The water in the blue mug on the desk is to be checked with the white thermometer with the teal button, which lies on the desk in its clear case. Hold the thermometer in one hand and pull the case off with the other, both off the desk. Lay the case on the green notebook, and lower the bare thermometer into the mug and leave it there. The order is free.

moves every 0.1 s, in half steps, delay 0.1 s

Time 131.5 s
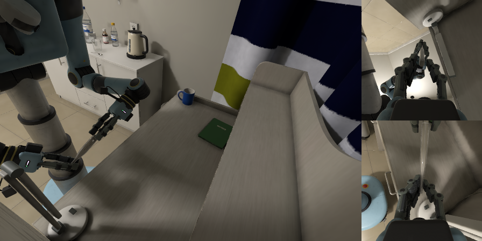C539 R424623330576558531561453436000e311579350 L438605351449550430561464430024e396589423

L498502500
hold
L500500500500500500476
hold
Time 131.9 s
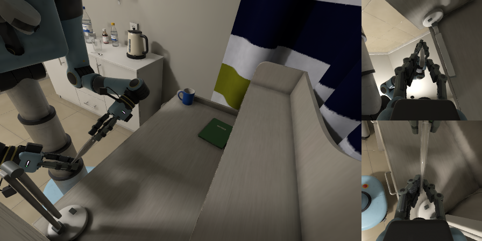C539 R424623330576558531561453436000e311579350 L438606350449550430561464430023e396589423

hold
hold
hold
hold
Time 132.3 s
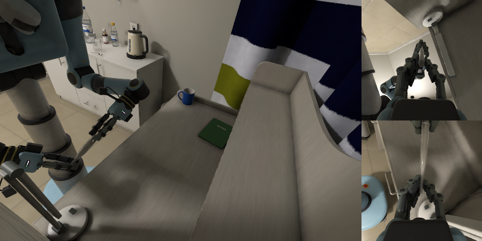C539 R424623330576558531561454436000e311579350 L438606350449550430561464430014e396589423

hold
hold
L500500500500500500510
L500500500500500500505
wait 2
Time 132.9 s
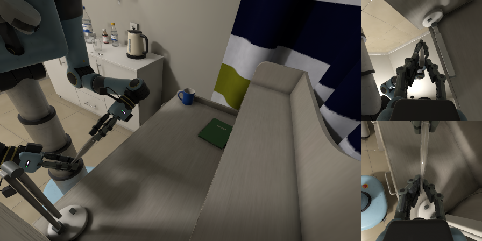C539 R424623330576558531561453436000e311579350 L438606350449550430561463430019e396589423

L500498502
L500496502
hold
L500498502
